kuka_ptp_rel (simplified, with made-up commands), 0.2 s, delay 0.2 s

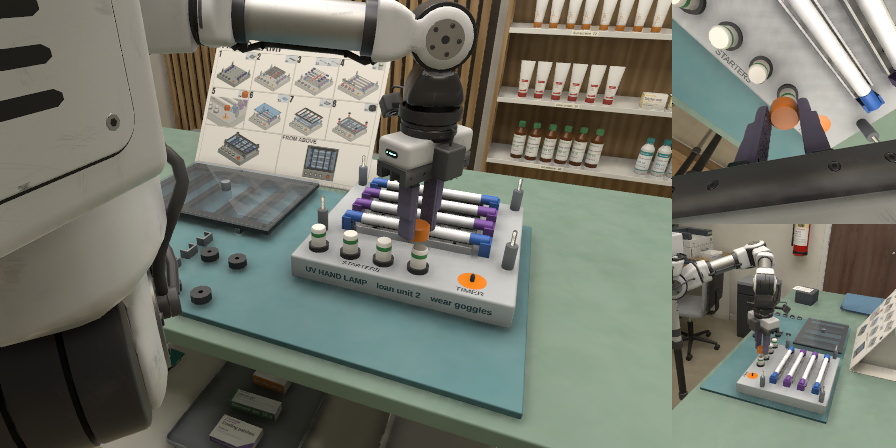R joints -47 108 87 117 73 85 51, 657 -98 117, 0 1 -100, 86 -51 0, 29. Torso joints 620. Base. Camera 145 -184 394, 82 32 -48, 36 -93 1

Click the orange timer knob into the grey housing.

PTP_REL {A1 3.75, A2 -0.90, A3 2.13, A4 -0.99, A5 1.53, A6 -1.25, A7 -2.34}
GRIP(0.0)
